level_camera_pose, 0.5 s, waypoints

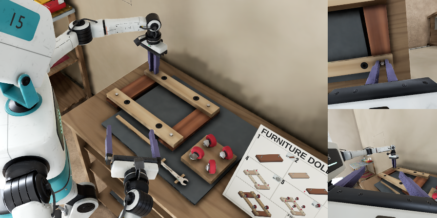R -100 821 674, -15 7 99, 95 29 13, 128. L -39 1019 1223, 0 100 0, -71 0 70, 21. Base. Camera 1076, 1 73 69, 100 -1 0
R475705419485507599595529513128 L490755556500600500429500570021 B500500500

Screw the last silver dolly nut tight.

L490755556500600500401500485021
